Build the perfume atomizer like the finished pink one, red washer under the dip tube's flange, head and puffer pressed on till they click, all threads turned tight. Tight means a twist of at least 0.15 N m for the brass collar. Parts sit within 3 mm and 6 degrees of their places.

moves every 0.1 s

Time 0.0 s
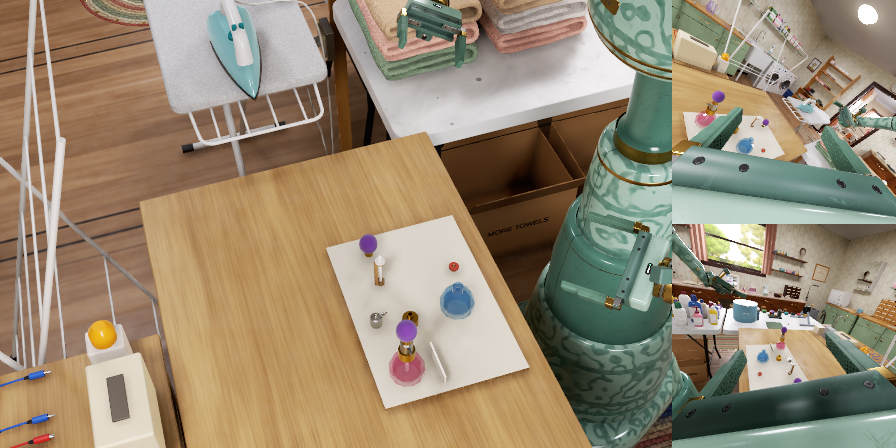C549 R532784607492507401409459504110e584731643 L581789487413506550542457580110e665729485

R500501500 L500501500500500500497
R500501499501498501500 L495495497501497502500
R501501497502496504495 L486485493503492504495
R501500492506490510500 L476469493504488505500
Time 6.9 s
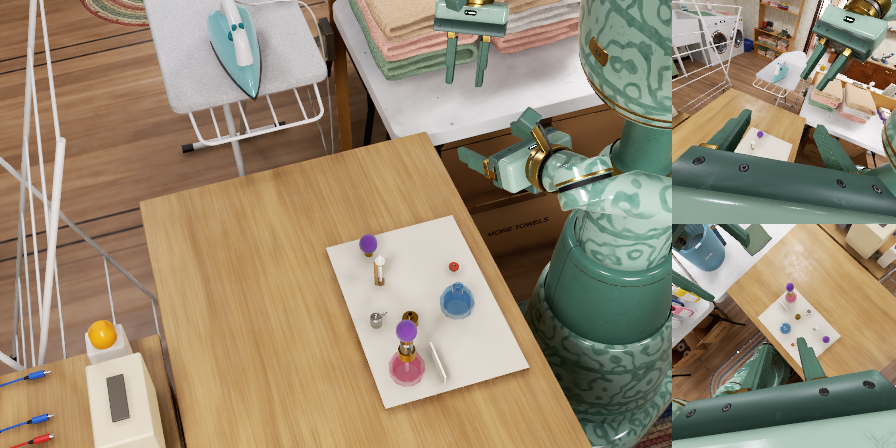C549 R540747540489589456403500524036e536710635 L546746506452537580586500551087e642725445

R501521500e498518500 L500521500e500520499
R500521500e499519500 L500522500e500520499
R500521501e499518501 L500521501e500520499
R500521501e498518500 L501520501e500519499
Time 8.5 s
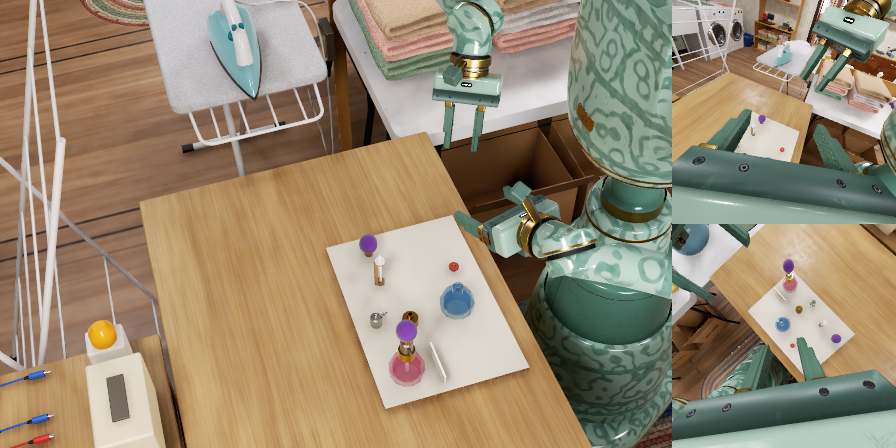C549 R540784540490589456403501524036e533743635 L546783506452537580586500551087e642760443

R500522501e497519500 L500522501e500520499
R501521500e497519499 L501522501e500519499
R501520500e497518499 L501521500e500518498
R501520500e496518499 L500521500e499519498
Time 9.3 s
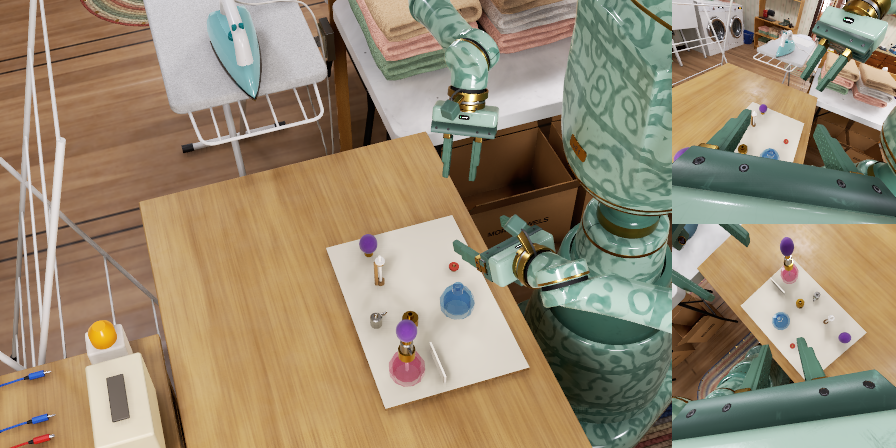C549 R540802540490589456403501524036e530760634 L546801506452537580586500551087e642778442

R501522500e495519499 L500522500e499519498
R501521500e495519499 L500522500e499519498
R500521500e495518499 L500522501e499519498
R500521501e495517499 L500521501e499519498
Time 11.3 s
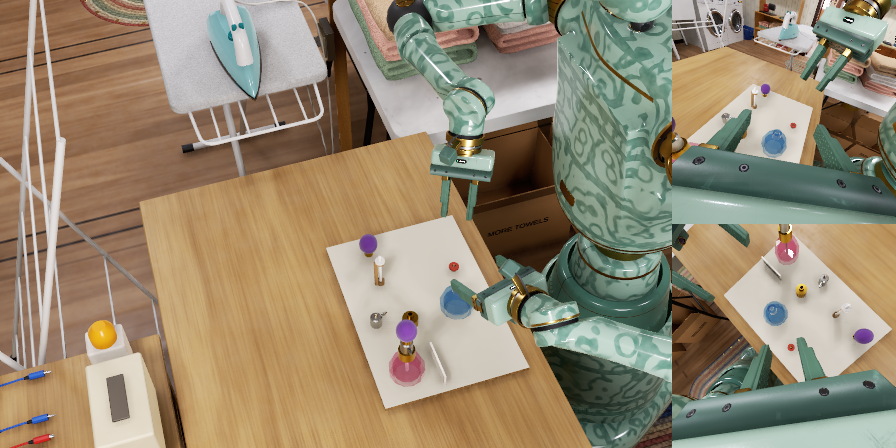C549 R540829540490589456403501524036e523781633 L546828506452537580586500551087e640801439

R500528500e494521498 L501528500e499521499
R501523500e493518497 L501523500e499518498
R501521500e493517497 L500521500e498517497
R500521500e493518497 L500521500500500499500e498518497
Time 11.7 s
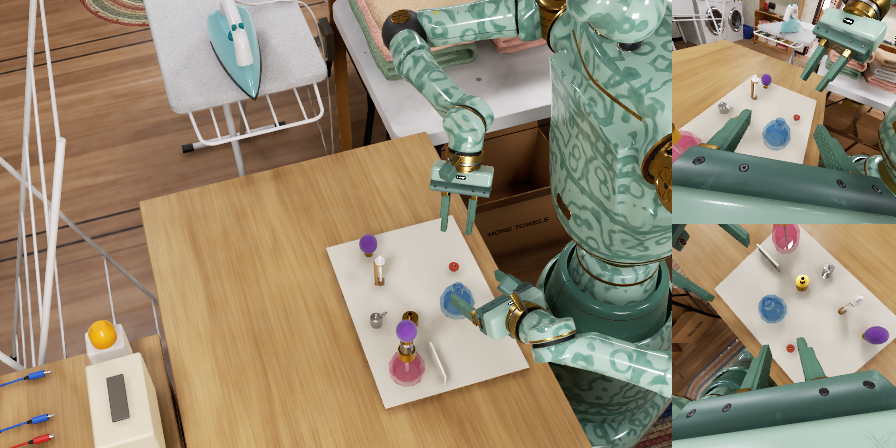C549 R540839540490589456403501524036e520789632 L546838506452537580586499551087e640810438

R500522500e493518497 L500522500e498518497
R501522501e492518497 L500522501e498517497
R501521501e492517497 L500521500e498516496
R500521500e492518496 L501521500e499517497
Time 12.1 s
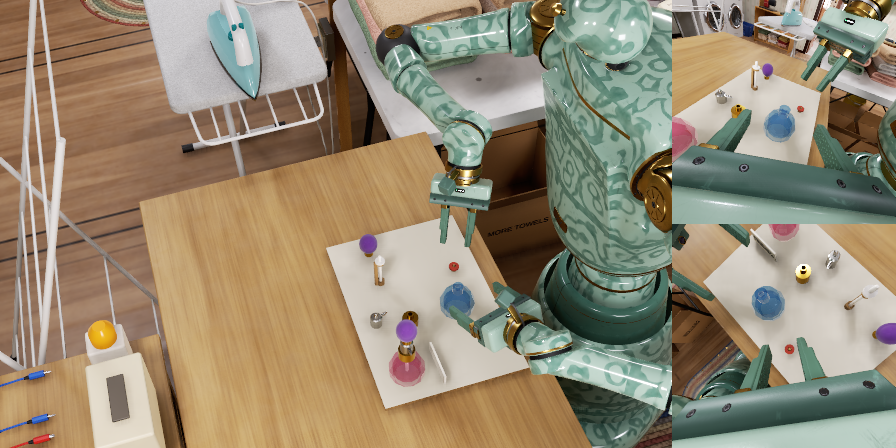C549 R540848540490589456403501524036e517797631 L546847506453537580586499551087e639817437

R500521500e492517496 L501521501e499517497
R500521500e491516496 L500521500e498516496
R500520500e491515495 L500520500500500501500e498515496
R501517500e490512494 L501517500e499513495
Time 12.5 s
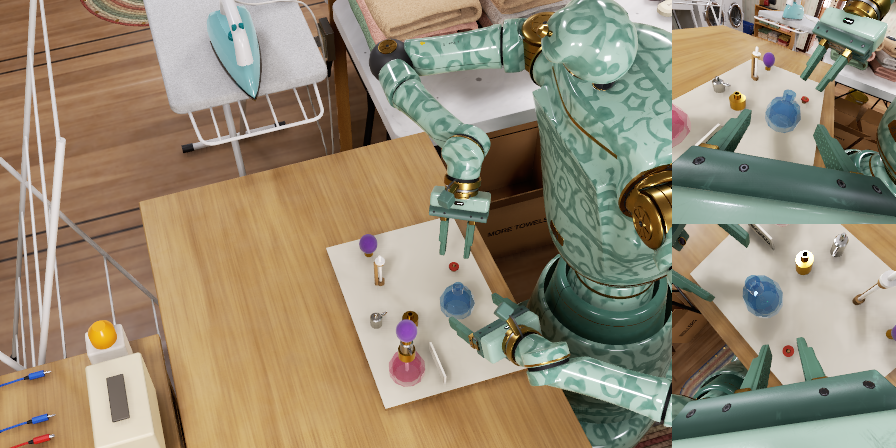C549 R540856540490589456403501524036e513805629 L546855506452537580586499551087e638824436

R501512501e491506494 L501511501e499509495
R501505501500500501500e494499496 L501505501e499504497
Re498496498 Le500501499
hold
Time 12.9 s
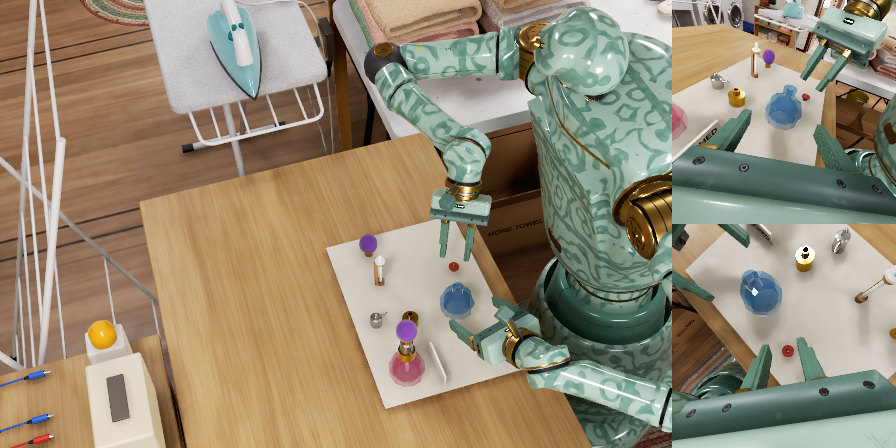C549 R540858540489589456403500524036e510806627 L546857506452537580586500551087e638827434

hold
hold
R499512501 L495505508499500500500
R499521501 L490509517
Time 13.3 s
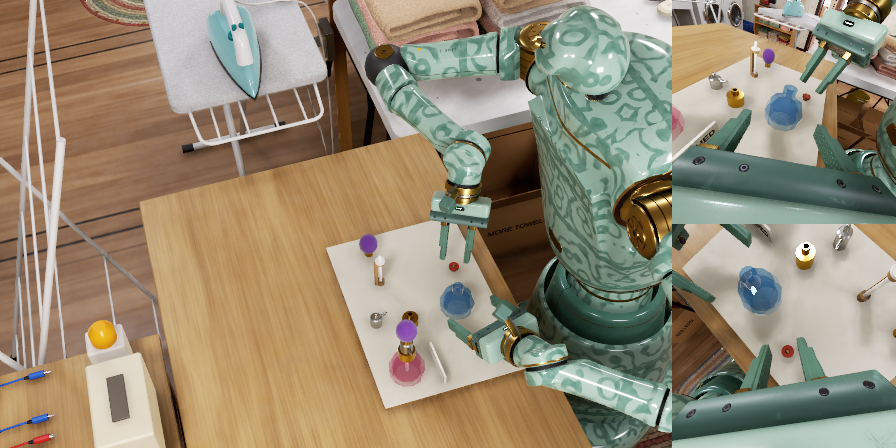C549 R540859540489589456403500524036e510807627 L545858508452537580586500551087e637828434

R499522501 L486512524
R500517501 L485513525
R500510501 L488511521
R500505500500500500482 L492509515
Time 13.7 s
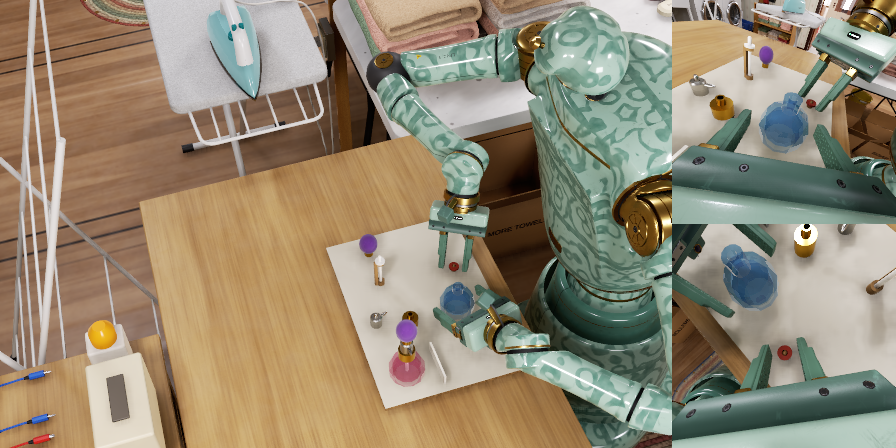C549 R540867540489589456403500524036e511812628 L539863518452537580586500551087e629839439

L496506508
L499503503
R501501501500500500497
hold
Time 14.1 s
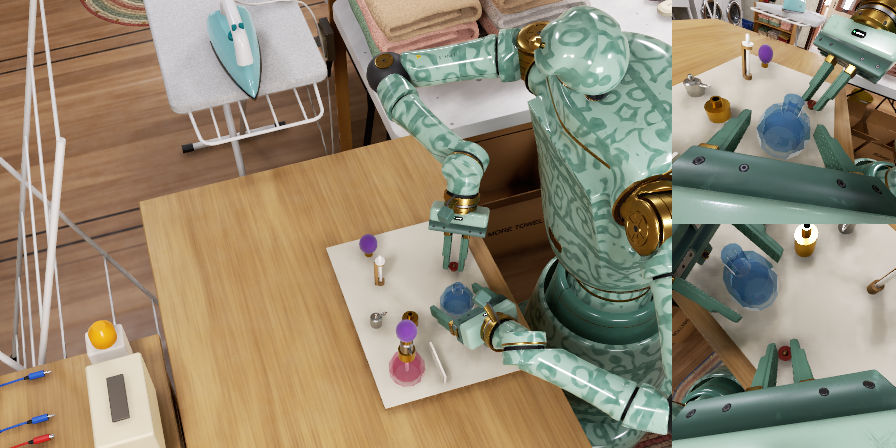C549 R540867540489589456403500524019e511812628 L538864519452538579586500551087e627841440

R500501500
R500501500500500500496 L500501500500500500460
R500501500500500500509 L500501500500500500460
L500501500500500500460
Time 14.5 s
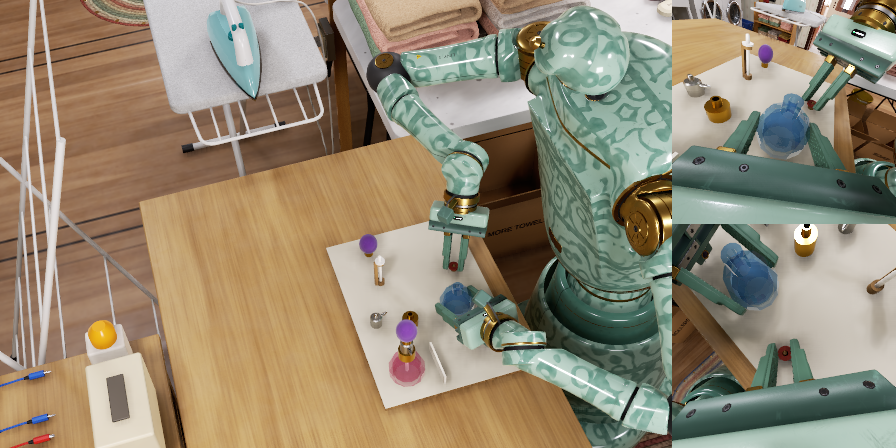C549 R540867540489589456403500524019e511812628 L538863519452538579586500551065e627841440

L500501500499500500490
L500501500499500500490
L500501500500500500490
hold
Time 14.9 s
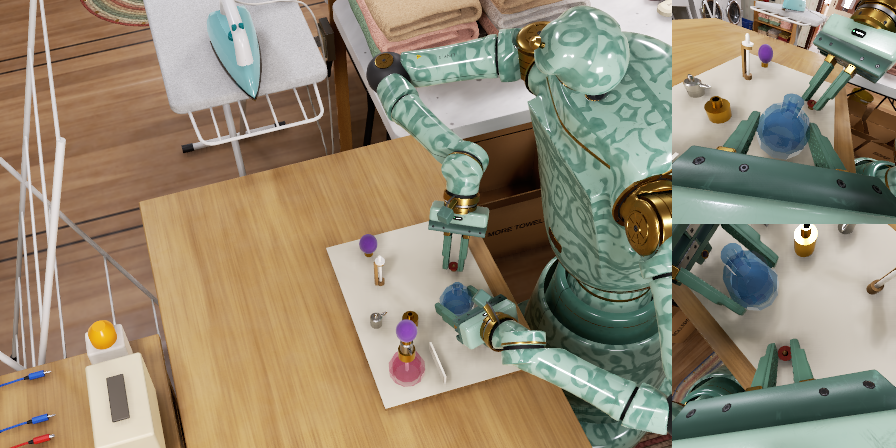C549 R540867540489589456403500524019e511812628 L538863519452538579586500551065e627841440

hold
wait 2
R501491500
R501480498
R500472490
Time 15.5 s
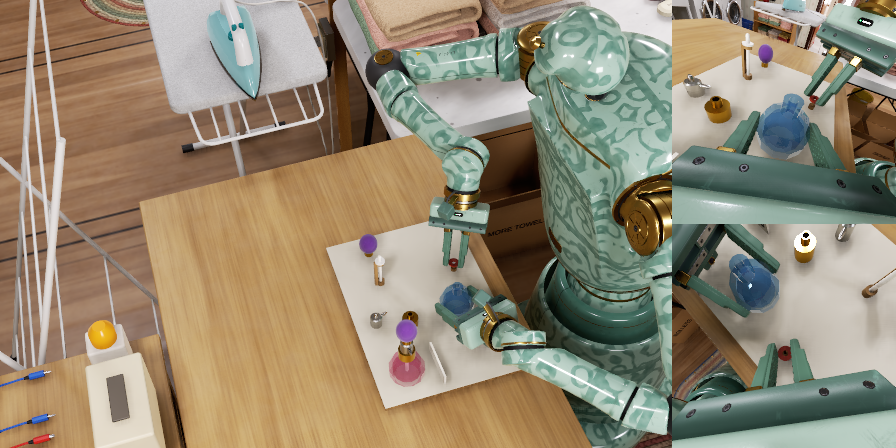C549 R540862540489589456403500524019e511809627 L538863519452538579586500551065e627841440

R500467479
R500467468
R499469460
R499473457 L501501500
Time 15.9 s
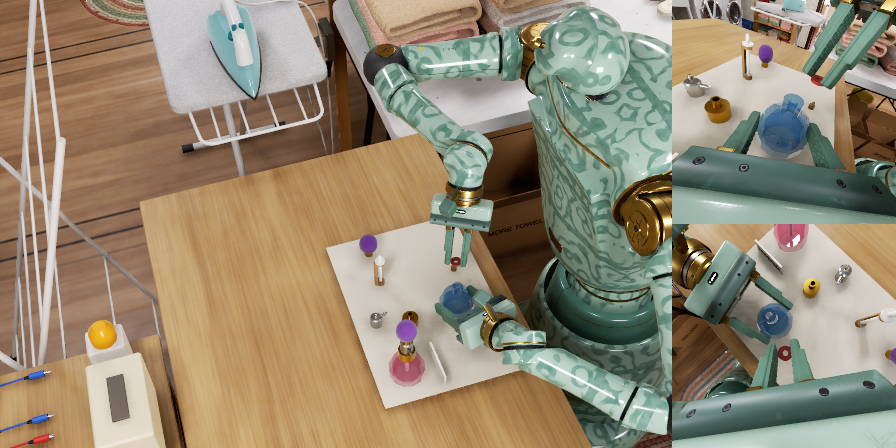C549 R539848527489589456403500524019e510797615 L538863520452538579586500551065e627841440

R500479460
R500496473
R500511488
R500512497
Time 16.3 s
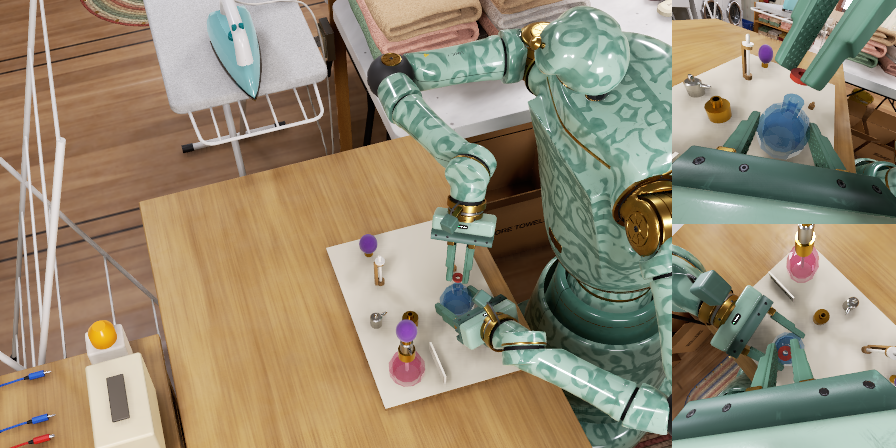C549 R539844515489589456403500524019e512795604 L538863519452538579586500552065e627841440

R500506500
hold
hold
R501504500
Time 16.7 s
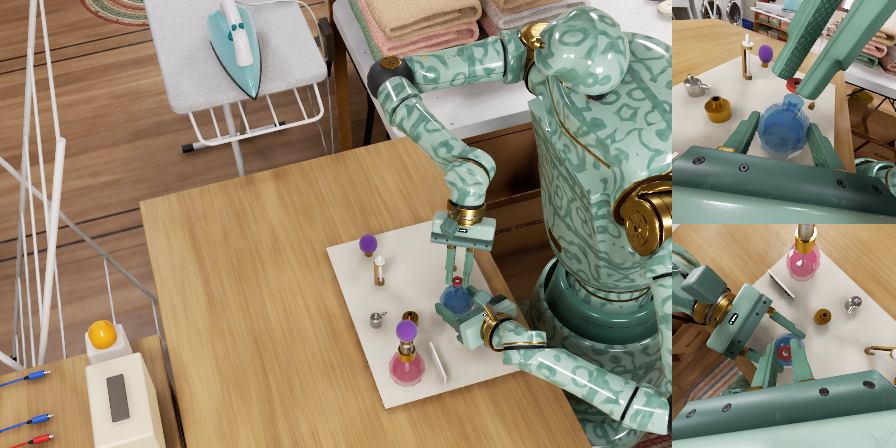C549 R539847515489589456403500524019e512796604 L538863519452538579586500551065e627841440

R501507500
R501508500500499500500
R500507501
R500505501
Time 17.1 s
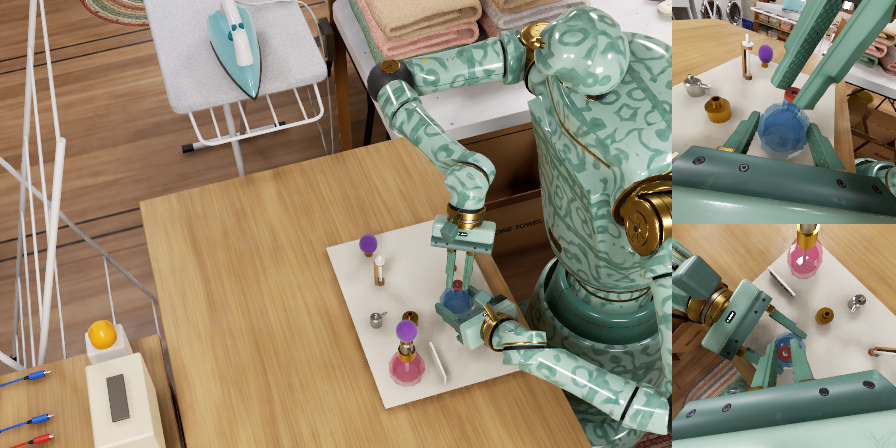C549 R539849515490589456403500523019e512798604 L538863519452538579586500551065e627841440

R501504500500500500517
hold
hold
hold
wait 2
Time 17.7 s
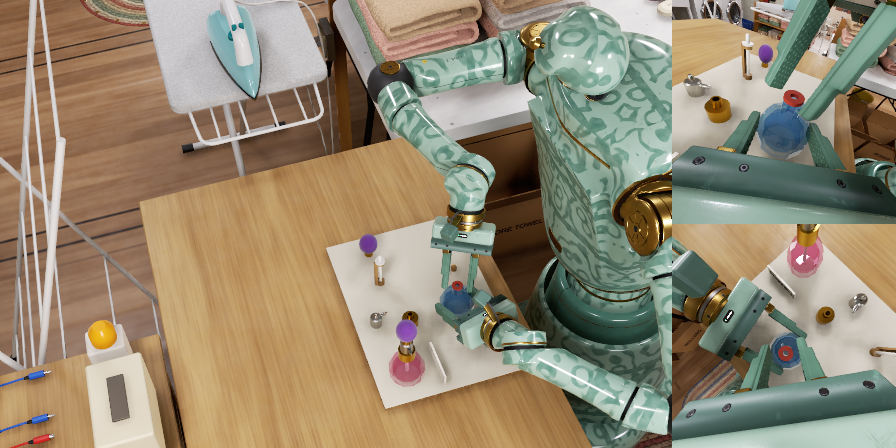C549 R539850515490589456403500523036e512799604 L538863519452538579586500551065e627841440

R499487501
R495473503500501500500
R478469511499503500500
R460474520498506500500
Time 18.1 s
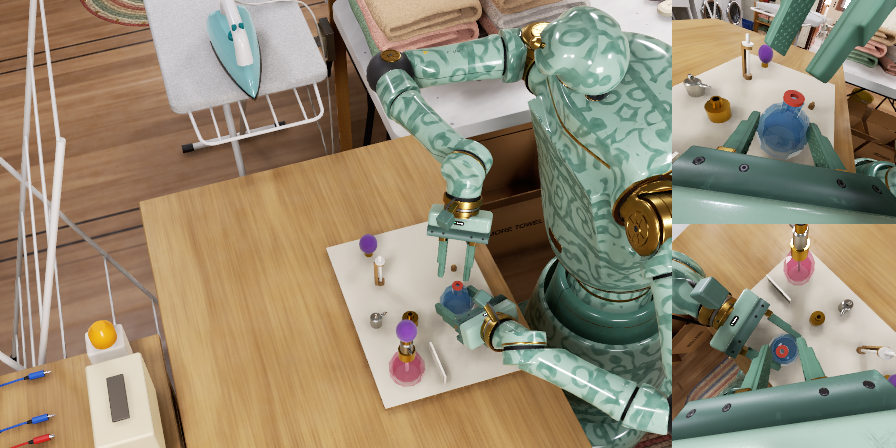C549 R535841517489589456403500525036e511793607 L538863519452538579586500551065e627841440

R447482527498507501500
R443490529498508501500
R443499528498508501500
R448506526498507501500
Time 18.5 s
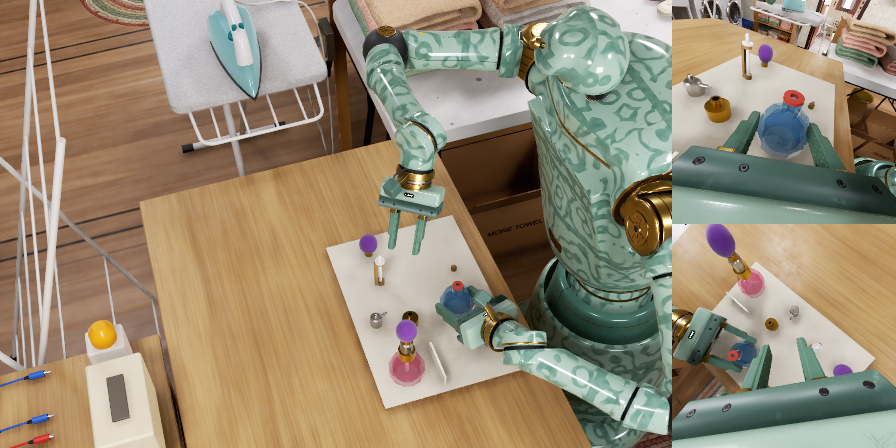C549 R514836527484588454406501535036e510794625 L538863519452538579586500551065e627841440

R467516517499505501500
R486523508
R497518502
R500507500
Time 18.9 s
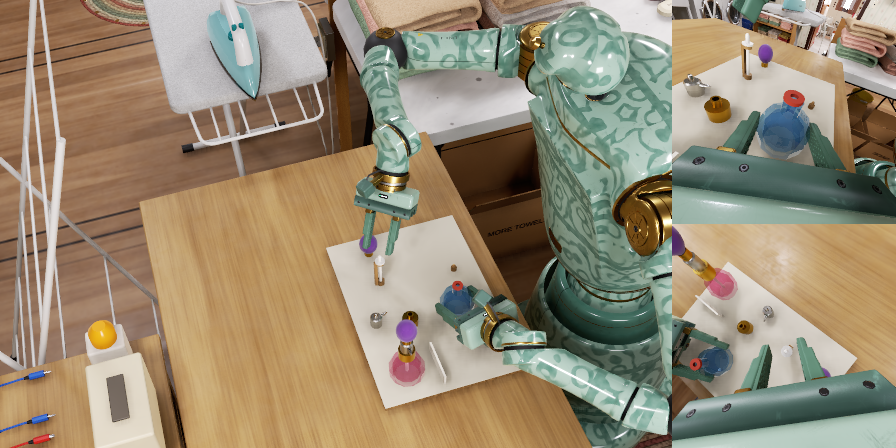C549 R502843534481587454408500540036e510800631 L538863519452538579586500551065e627841440

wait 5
R501500500
hold
hold
hold
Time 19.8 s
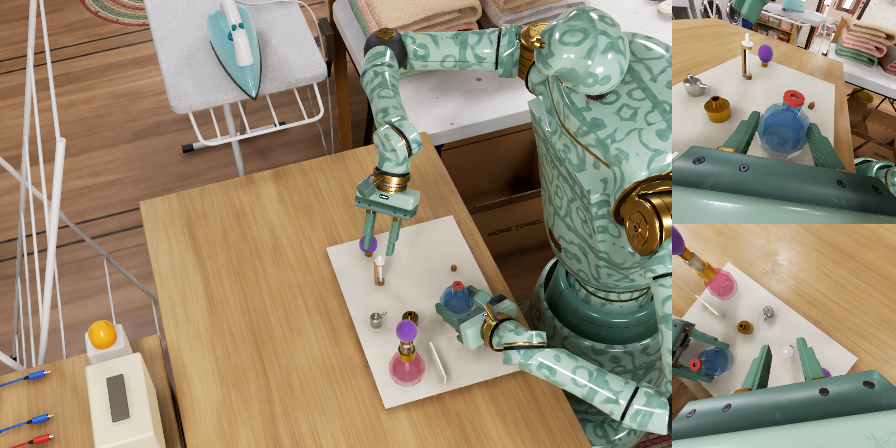C549 R502843534480587454408500540036e510800631 L538863519452538579586500551065e627841440

R501511500
R501521500
R500523501
R500518501
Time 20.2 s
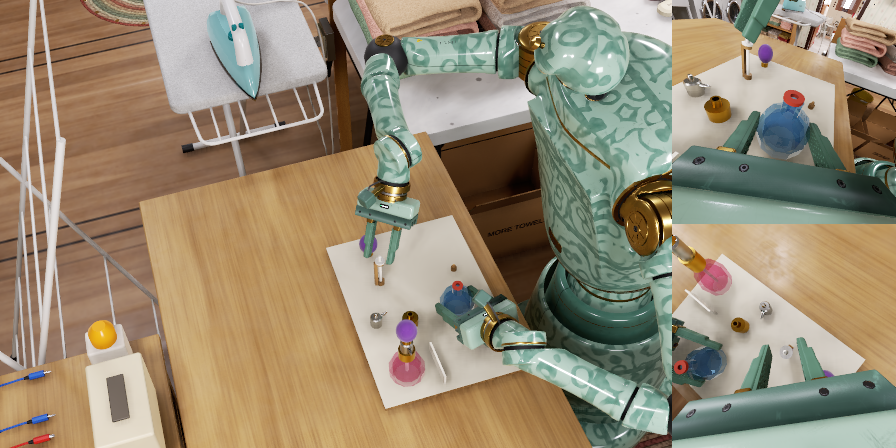C549 R502849534480587454408500540036e511804631 L538863519452538579586500551065e627841440

R501511500
R501504500
hold
R500501501500500500482
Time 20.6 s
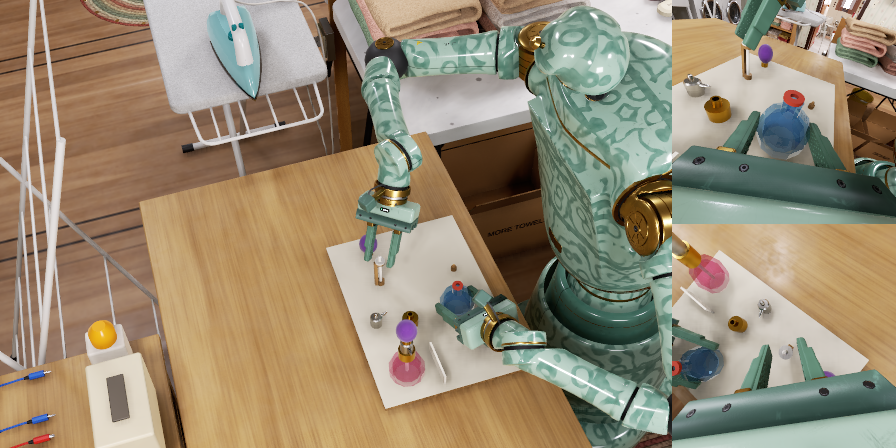C549 R503852534480587454408500540035e511806631 L538863519452538579586500551065e627841440

hold
R500501500
R500501500500500500497
hold
hold
R501501500500500500496
R501501500500500500508
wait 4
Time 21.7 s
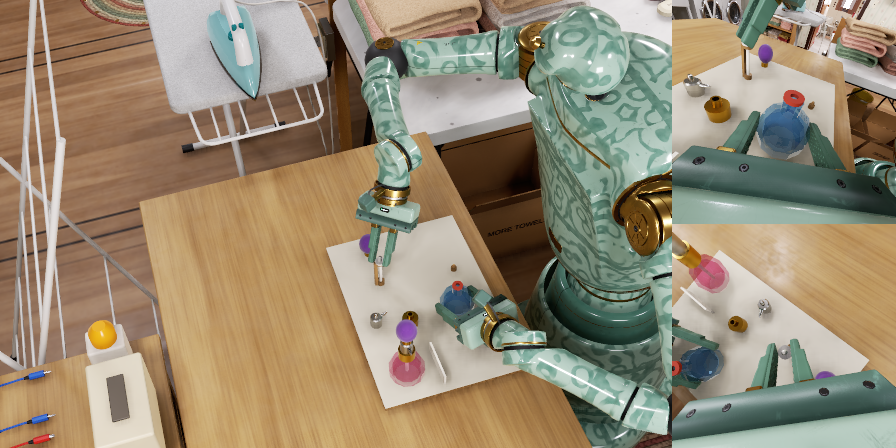C549 R503852534480587454408500540019e511806631 L538863519452538579586500551065e627841440

R500489500
R500476500
R500466501
R501461500
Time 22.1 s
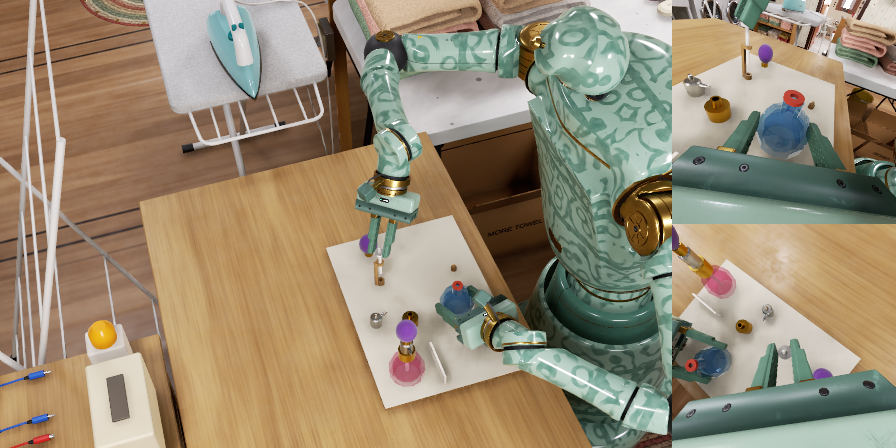C549 R502843534480587454408500540019e510800631 L538863519452538579586500551065e627841440

R505459498
R513461494
R528471486
R543482479
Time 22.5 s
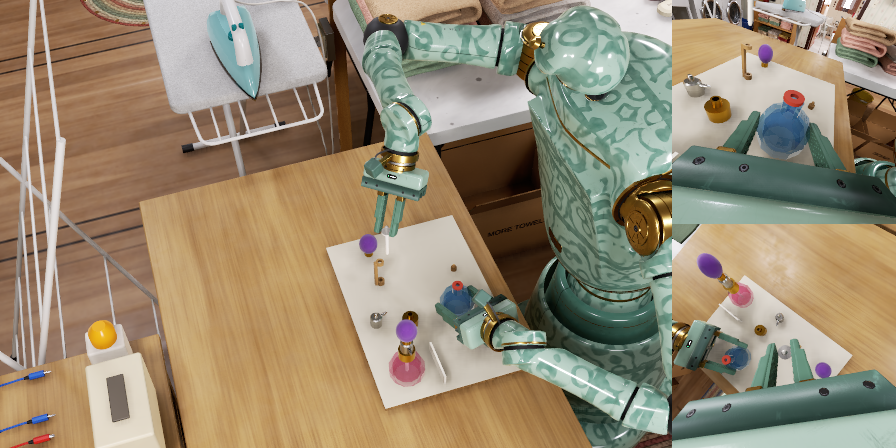C549 R509827530481587454408500540019e511788627 L538863520452538579586500551065e627841440

R551490475
R554493474
R553499475
R547506478
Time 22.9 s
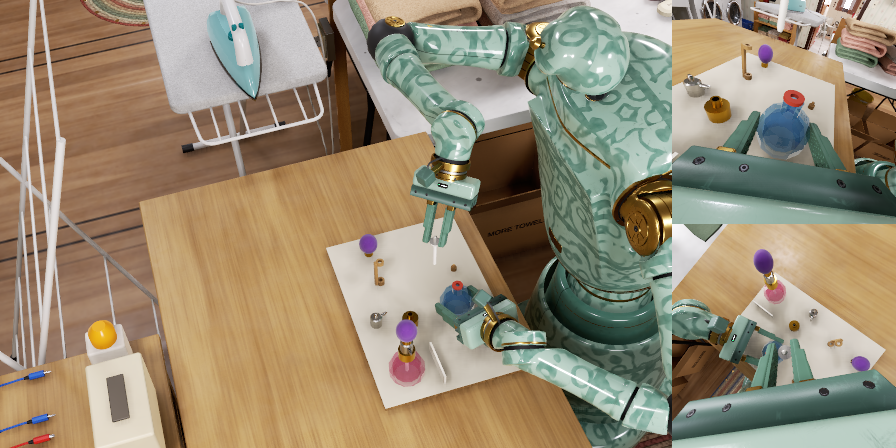C549 R531823519480587455408500540019e513779611 L538863520452538579586500551065e627841440

R531516486499500500500
R514522494
R504516499
hold
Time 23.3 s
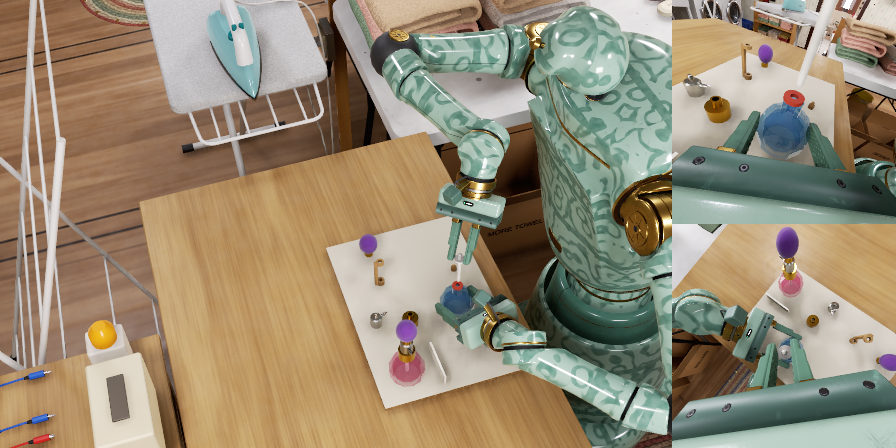C549 R539830515480587454408500540019e514781603 L538863520452538579586500551065e627841440

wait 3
R500501500
hold
R500502500
hold
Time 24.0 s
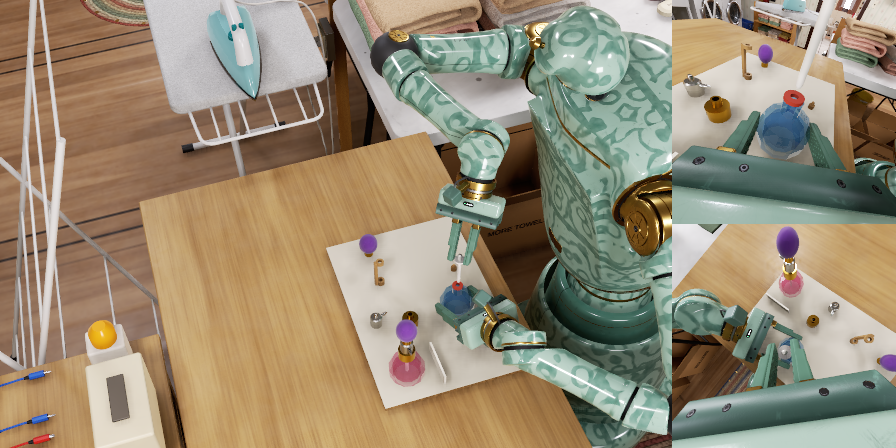C549 R539830515480587454408500540019e514781603 L538863519452538579586500551065e627841440

hold
hold
R500504501
R499508502
R499512501
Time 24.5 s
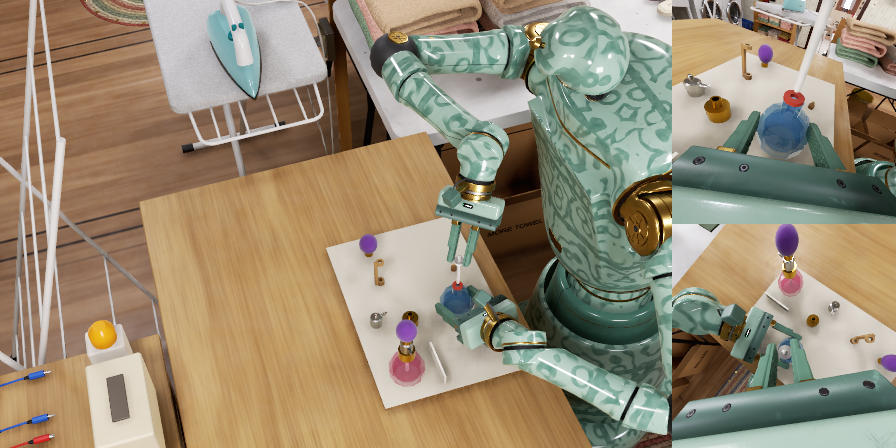C549 R539832516480587454408500540019e514782604 L538863519452538579586500551065e627841440

R500514500
R501518500
R501522501
R500525501
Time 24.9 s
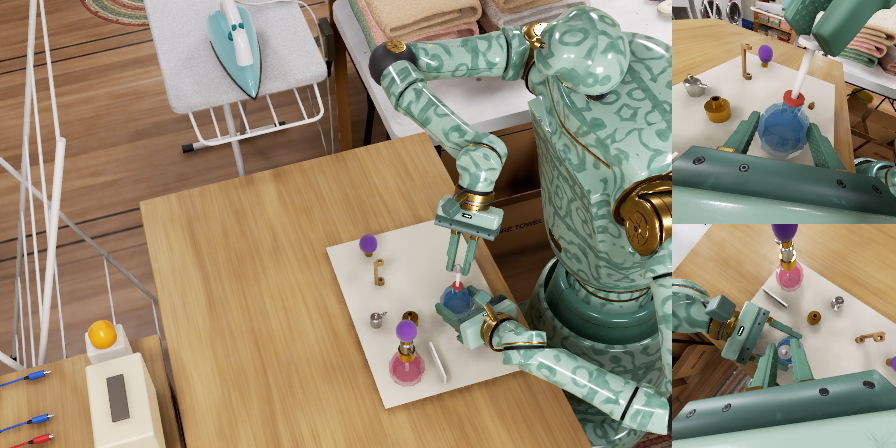C549 R539839516480587454408500540019e513787603 L538863519452538579586500551065e627841440

R501525500
R501521500
R501515500
R500509500
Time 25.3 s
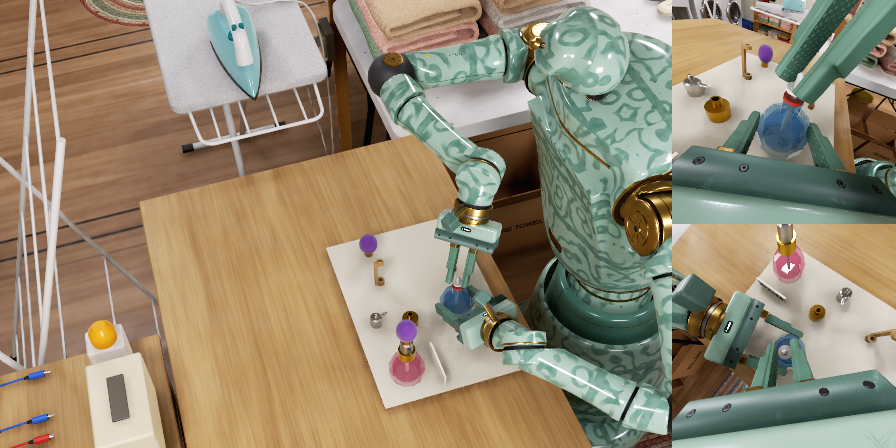C549 R539848516480587454408500540019e512793602 L538863519452538579586500551065e627841440

R500504500500500500517
hold
hold
hold
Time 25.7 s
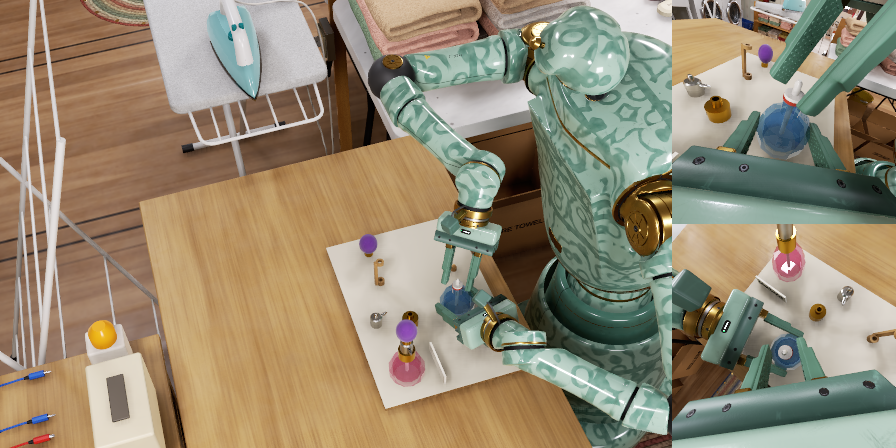C549 R539849515480587454408500540036e512794602 L538863519452538579586500551065e627841440

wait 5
R501500501
hold
hold
hold
R500489500500500500503
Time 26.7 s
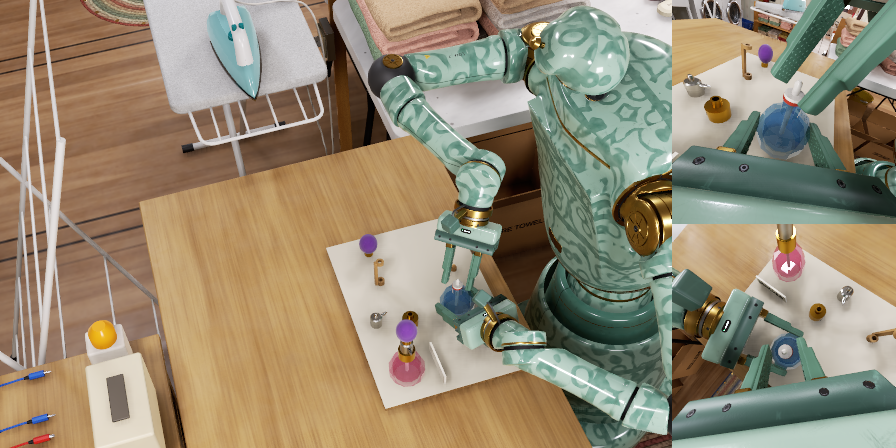C549 R539848516480587454408500540036e512794602 L538863519452538579586500551065e627841440

R498478499501501500507
R489478497507505497500
R477488494514510493500
R469504492519514489500
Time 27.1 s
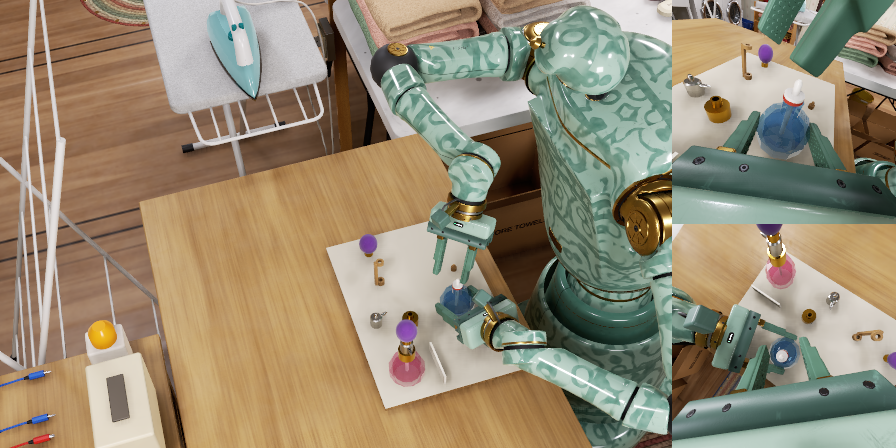C549 R534841514482592465412500547043e514785599 L538863520452538579586500551065e627841440

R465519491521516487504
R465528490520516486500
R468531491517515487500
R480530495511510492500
